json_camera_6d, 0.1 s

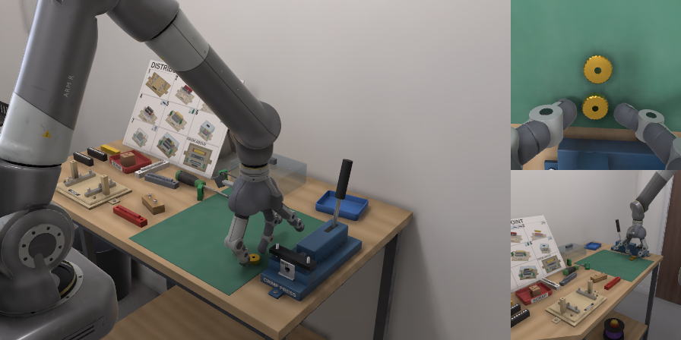R -3 170 1068, -1 91 42, 64 -31 70, 35, tips 0 -31 176, 30 123 159, 0 28 178, -30 125 157. Camera 637, 0 -91 -42
{"arm": {"position": [-0.003, 0.170, 1.068], "rotation": [-0.766, -0.273, 0.582, 0.643, -0.314, 0.699], "gripper": 0.035, "thumb": [0.000, -0.031, 0.176], "index": [0.030, 0.123, 0.159], "middle": [0.000, 0.028, 0.178], "ring": [-0.030, 0.125, 0.157]}}

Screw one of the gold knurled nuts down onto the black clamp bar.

{"arm": {"position": [-0.003, 0.180, 1.071], "rotation": [-0.766, -0.271, 0.583, 0.643, -0.319, 0.697], "gripper": 0.027, "thumb": [0.000, -0.026, 0.176], "index": [0.030, 0.125, 0.157], "middle": [0.000, 0.023, 0.178], "ring": [-0.030, 0.125, 0.157]}}
